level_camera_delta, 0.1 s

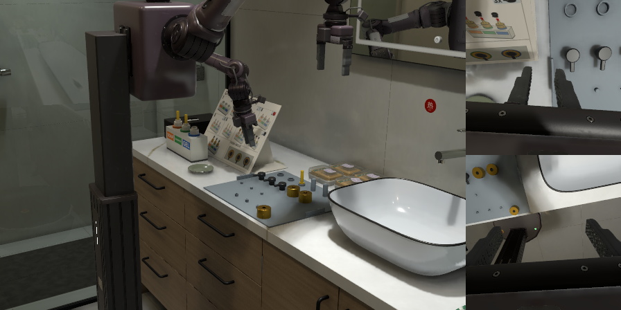R 284 247 1657, 0 100 0, 44 0 -90, 110. L 67 604 2154, 21 97 10, 41 0 -91, 30. Base. Camera 746, 0 29 96, 100 0 0

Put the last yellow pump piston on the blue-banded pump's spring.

R500500500 L544509473500502499500 B500500500
